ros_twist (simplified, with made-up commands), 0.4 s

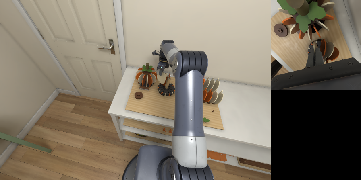R 669 125 986, 1 0 -100, 97 -25 1, 3. Base. Camera 15 171 1588, 60 14 -79, 22 -97 0

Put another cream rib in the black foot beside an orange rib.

twist: {linear: {x: 0.000, y: -0.005, z: -0.006}, angular: {x: -0.03, y: 0.02, z: 0.00}}
gripper: {position: 0.000}
cmd_vel: {linear: {x: 0.000, y: 0.000}, angular: {z: 0.000}}
